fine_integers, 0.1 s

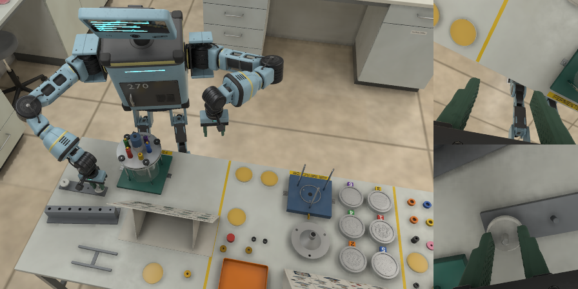R 440 -268 44, 0 0 -100, -23 -97 0, 28. L 388 280 339, 0 0 -100, 1 -100 0, 60. Base. Camera 1319 226 1539, -59 4 -81, 7 100 0
44039,-26798,4421,-31191,3592,45,2834,38758,27952,33912,31367,104,19,6012,0,0,0

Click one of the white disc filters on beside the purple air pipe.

43997,-26807,4415,-31146,3699,-44,34,38754,27950,33902,31367,106,15,6012,8,21,-3
